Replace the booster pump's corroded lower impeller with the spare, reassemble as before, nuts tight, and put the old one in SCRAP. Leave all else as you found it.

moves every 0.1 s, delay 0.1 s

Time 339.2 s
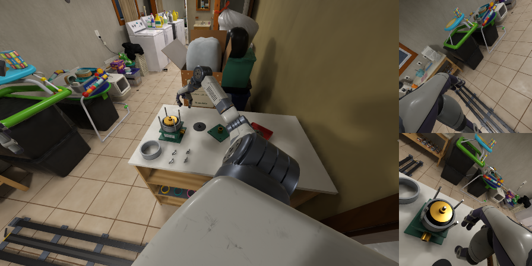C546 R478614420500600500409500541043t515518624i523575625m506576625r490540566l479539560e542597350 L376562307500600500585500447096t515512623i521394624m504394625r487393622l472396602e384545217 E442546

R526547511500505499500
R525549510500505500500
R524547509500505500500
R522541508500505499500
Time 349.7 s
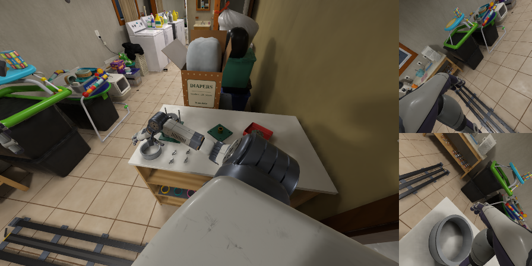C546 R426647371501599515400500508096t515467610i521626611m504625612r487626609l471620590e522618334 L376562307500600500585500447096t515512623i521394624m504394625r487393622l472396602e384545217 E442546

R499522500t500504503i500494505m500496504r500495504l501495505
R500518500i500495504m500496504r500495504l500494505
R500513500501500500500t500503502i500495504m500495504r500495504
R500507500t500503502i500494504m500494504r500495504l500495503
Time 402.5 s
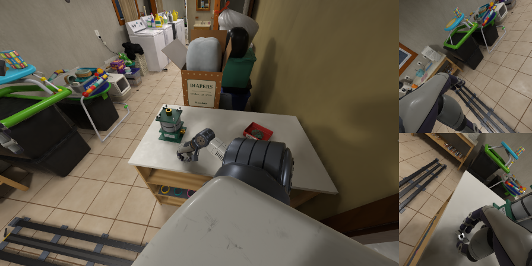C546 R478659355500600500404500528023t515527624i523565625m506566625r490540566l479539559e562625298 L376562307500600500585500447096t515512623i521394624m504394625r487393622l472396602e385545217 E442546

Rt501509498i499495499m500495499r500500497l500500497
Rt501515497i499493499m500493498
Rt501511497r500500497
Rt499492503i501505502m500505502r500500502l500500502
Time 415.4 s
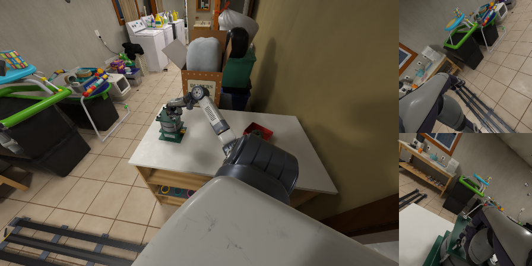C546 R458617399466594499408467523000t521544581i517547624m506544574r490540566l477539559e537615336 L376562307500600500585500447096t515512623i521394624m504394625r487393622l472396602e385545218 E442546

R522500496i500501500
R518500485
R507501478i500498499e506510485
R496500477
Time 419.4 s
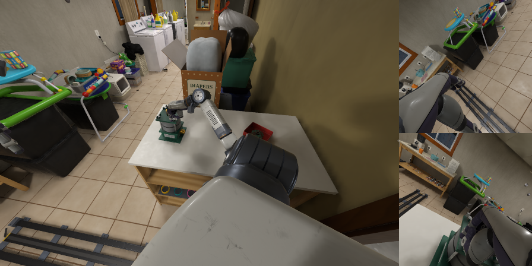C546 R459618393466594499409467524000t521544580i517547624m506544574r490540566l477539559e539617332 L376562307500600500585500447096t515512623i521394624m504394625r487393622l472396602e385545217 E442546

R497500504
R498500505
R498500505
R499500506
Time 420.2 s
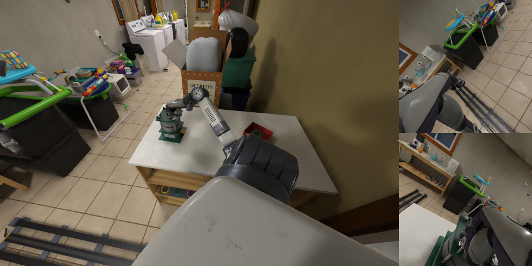C546 R457618397466594499408467523000t521544580i517546624m506544574r490540566l477539559e537616335 L376562307500600500585500447096t515512623i521394624m504394625r487393622l472396602e385545218 E442546

R500500500500500500500
Ri499503501
Ri499503501
Ri500501500
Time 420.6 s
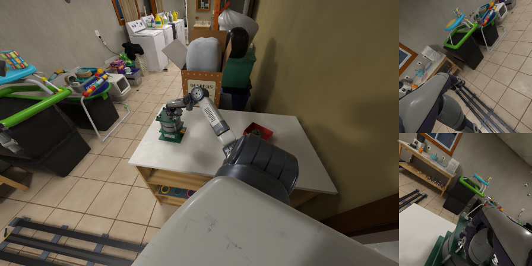C546 R457618397466594499408467523000t521544580i517548625m506544574r490540566l477539559e537616335 L376562307500600500585500447096t515512623i521394624m504394625r487393622l472396602e385545217 E442546

hold
Ri500499500
R500500501i500498500
R500500503i500499500
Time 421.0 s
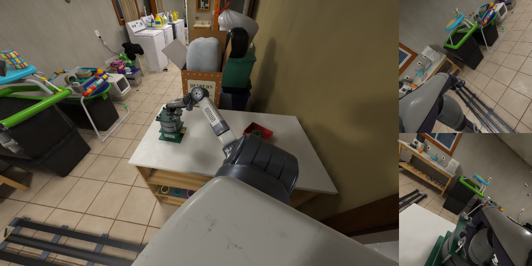C546 R457618397466594499408467523000t521544580i517549625m506544574r490540566l477539559e537616335 L376562307500600500585500447096t515512623i521394624m504394625r487393622l472396602e385545218 E442546

R501500504
hold
R501500503501501500500
hold
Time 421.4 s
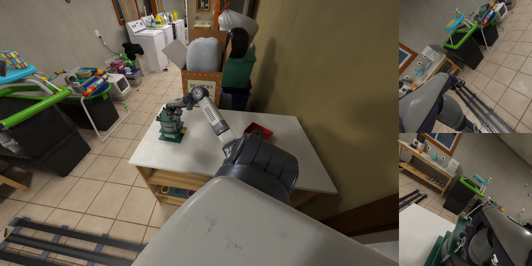C546 R457618398466594498408467523000t521544580i517548624m506544574r490540566l477539559e537615336 L376562307500600500585500447096t515512623i521394624m504394625r487393622l472396602e385545218 E442546

hold
R502500504
R502500505i499501500
R502500505
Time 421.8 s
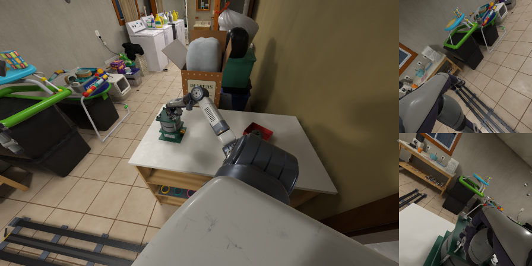C546 R457618398466594499409467523000t521544580i517547624m506544574r490540566l477539559e537615335 L376562307500600500585500447096t515512623i521394624m504394625r487393622l472396602e385545218 E442546

R503500505
R503500505i499502501
Ri499503501
Ri499502501
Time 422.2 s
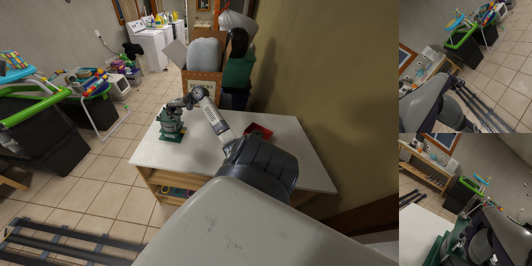C546 R458618399466594499409467524000t521544580i517547624m506544574r490540566l477539559e537615336 L376562307500600500585500447096t515512623i521394624m504394625r487393622l472396602e385545218 E442546

hold
R501500503
R499497499i499500500
R498492496i499501500
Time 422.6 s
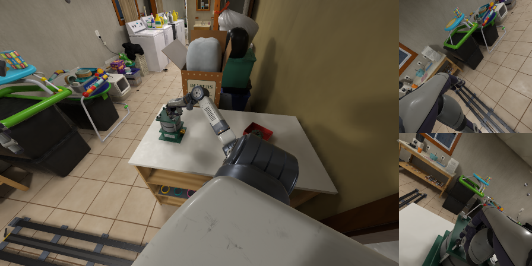C546 R458618399466594499409467524000t521544580i517548625m506544574r490540566l477539559e537615336 L376562307500600500585500447096t515512623i521394624m504394625r487393622l472396602e385545218 E442546

R498484495
R499479497i500499500
R500484498i500502501
Ri500501501
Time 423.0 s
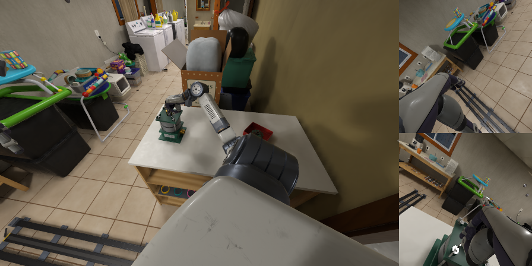C546 R457611397466594500409467524000t521544580i517547624m506544574r490540566l477539559e537614337 L376562307500600500585500447096t515512623i521394624m504394625r487393622l472396602e385545217 E442546

hold
R500501501
hold
R498500502i500499500
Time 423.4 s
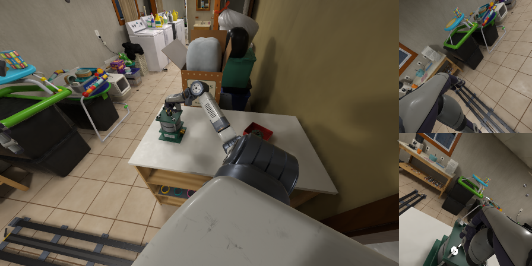C546 R457610397466594499409467524000t521544580i518548624m506544574r490540566l477539559e537613337 L376562307500600500585500447096t515512623i521394624m504394625r487393622l472396602e385545217 E442546

R494500511
R490500522i499500500
R486500530i500501500
R485500533
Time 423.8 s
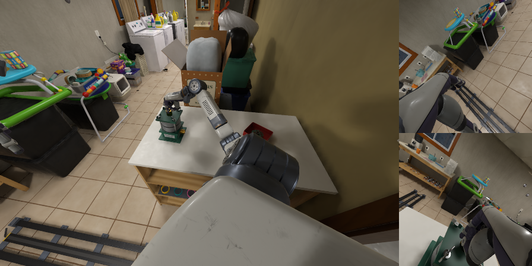C546 R454610403466594499409467524000t521544580i517547624m506544574r490540566l477539559e534611340 L376562307500600500585500447096t515512623i521394624m504394625r487393622l472396602e384545218 E442546

R485500533500500500500
R486501531i500502501
R489505523i500502501
R493510514
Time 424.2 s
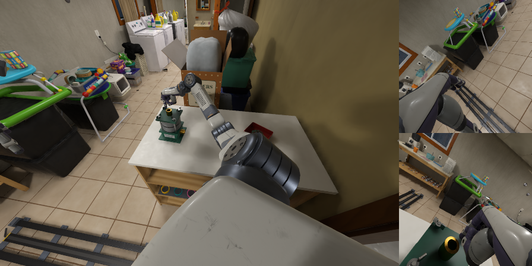C546 R448611417466594498408467523000t521544580i518546624m506544574r490540566l477539559e525603348 L376562307500600500585500447096t515512623i521394624m504394625r487393622l472396602e385545217 E442546

R497514507i499501500
R498515502
R490510501500500501500
R483504503
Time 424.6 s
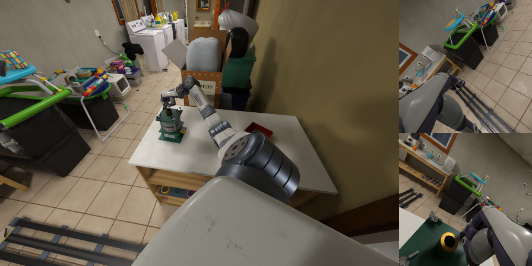C546 R446617419466594499409467524000t521544580i517548624m506544574r490540566l477539559e522602349 L376562307500600500585500447096t515512623i521394624m504394625r487393622l472396602e384545217 E442546

R483500510i500498500
R488500518i500501501
R499500522i499503501
R510500521i499505502
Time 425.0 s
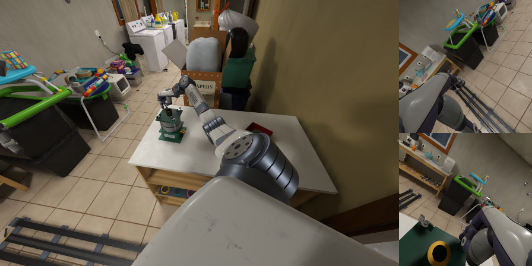C546 R440617425465594498409467523000t521544580i518543623m506544574r490540566l477539559e516598352 L376562307500600500585500447096t515512623i521394624m504394625r487393622l472396602e385545218 E442546

R520500513i499506502
R524500503i499504501
R520501491
R512500481i500499500
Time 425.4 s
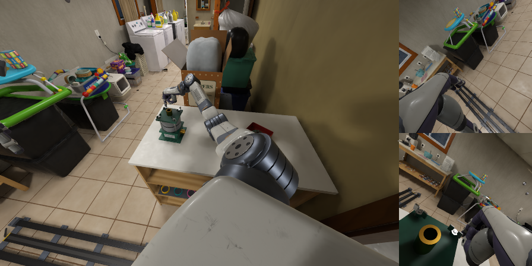C546 R448617428465594499409466524000t521544580i516553626m506544574r490540566l477539559e517595353 L376562307500600500585500447096t515512623i521394624m504394625r487393622l472396602e385545217 E442546

R501500477
R490500478
R480500485i501495499
R475500494
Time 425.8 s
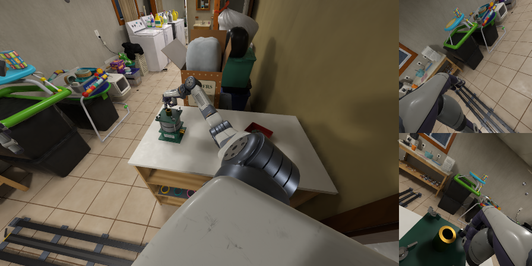C546 R447617420465594499409467524000t521544580i517549625m506544574r490540566l477539559e522602349 L375562307500600500585500447096t515512623i521394624m504394625r487393622l472396602e384545217 E442546

R479500508i500499500
R485501518i500501501
R497501523i499504501
R508501522i499505502
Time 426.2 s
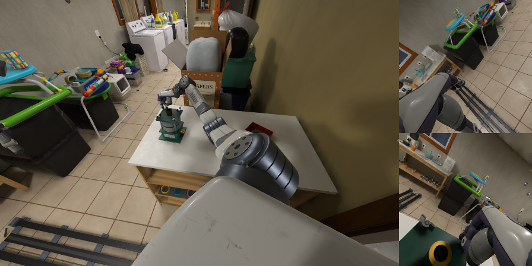C546 R440617424465594498409467523000t521544580i518543623m506544574r490540566l477539559e516599351 L376562307500600500585500447096t515512623i521394624m504394625r487393622l472396602e385545218 E442546

R518500514i499507502
R523500504
R521500493
R514500483
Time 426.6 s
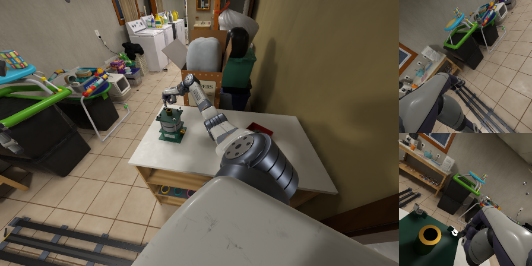C546 R447617428465594499409467524000t521544580i517553626m506544574r490540566l477539559e517595353 L376562307500600500585500447096t515512623i521394624m504394625r487393622l472396602e385545217 E442546

R503500477i500496499
R492500477i500495499
R482500483i501495498
R476500492i500497499
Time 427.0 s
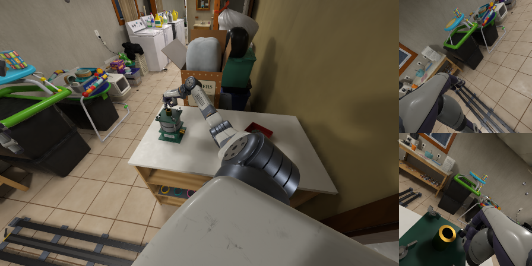C546 R447617420465594499409467524000t521544580i517548624m506544574r490540566l477539559e523602349 L375562307500600500585500447096t515512623i521394624m504394625r487393622l472396602e384545217 E442546

R478500506i500499499
R484501517
R496501523
R507501523i499504502
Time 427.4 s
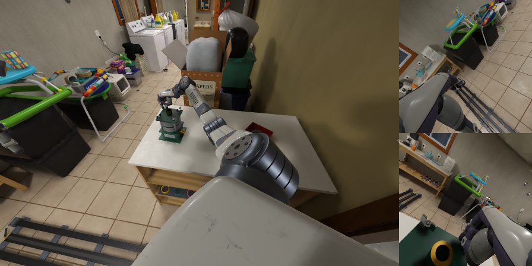C546 R440618424465594498409467523000t521544580i519541621m506544574r490540566l477539559e516599351 L376562307500600500585500447096t515512623i521394624m504394625r487393622l472396602e385545218 E442546

R516500517i499503501
R522500507i500501500
R522501495
R517500485i500498500
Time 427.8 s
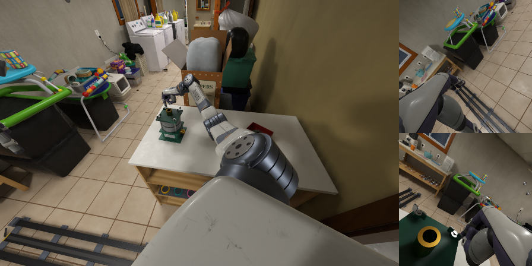C546 R447618428465594499409467524000t521544580i517549624m506544574r490540566l477539559e517595353 L376562307500600500585500447096t515512623i521394624m504394625r487393622l472396602e385545217 E442546

R506500478i501491497
R495500477i502488496
R485501483i502489495
R479500492i501495497
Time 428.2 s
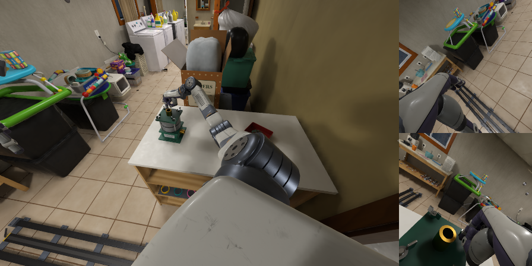C546 R448618420465594499409467524000t521544580i518541622m506544574r490540566l477539559e523602349 L376562307500600500585500447096t515512623i521394624m504394625r487393622l472396602e384545217 E442546

R480500503i500499499
R484501511i499505502
R491501515
R497502514i498507504
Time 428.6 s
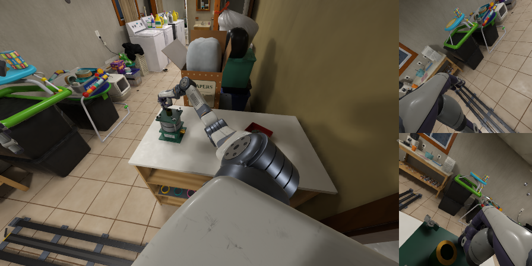C546 R441618422465594498409467523000t521544580i520534617m506544574r490540566l477539559e518601351 L376562307500600500585500447096t515512623i521394624m504394625r487393622l472396602e384545218 E442546

R502501513i498508504
R504501512i498508504
hold
hold
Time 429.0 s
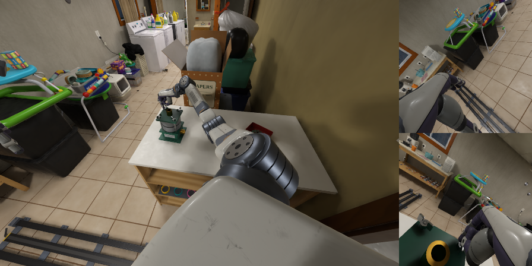C546 R440618425465594498409467523000t521544580i519537619m506544574r490540566l477539559e515598353 L376562307500600500585500447096t515512623i521394624m504394625r487393622l472396602e385545218 E442546

R503501508
hold
hold
R501498503
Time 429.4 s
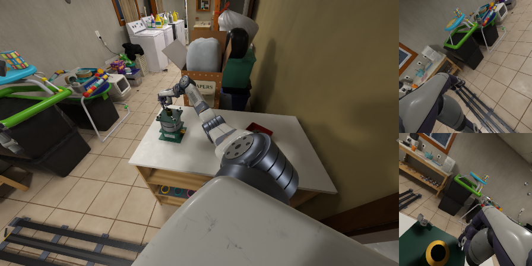C546 R440618425465594498409467523000t521544580i519537619m506544574r490540566l477539559e515597353 L376562307500600500585500447096t515512623i521394624m504394625r487393622l472396602e385545218 E442546

R500494499
R499486497i499506503
R499481495
R499484487i499502501
